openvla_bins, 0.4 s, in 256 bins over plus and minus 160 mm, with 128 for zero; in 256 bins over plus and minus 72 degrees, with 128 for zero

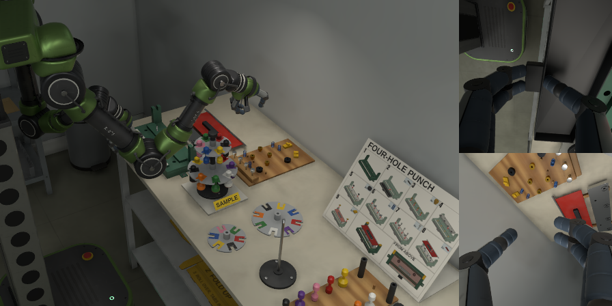R 72 -157 1848, 20 40 89, -97 21 12, 48, tips 0 -33 146, 12 32 147, -12 32 147. L -385 -20 2001, -2 80 60, 84 -31 44, 19, tips 0 17 143, 12 -18 146, -12 -18 146. Base. Camera 2038, 2 -81 -58

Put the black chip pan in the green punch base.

129 133 128 128 128 128 98 128 128 128 128 128 128 128 128 128 128 142 140 126 126 128 7 128 128 128 128 128 128 128 128 128 128 128 128
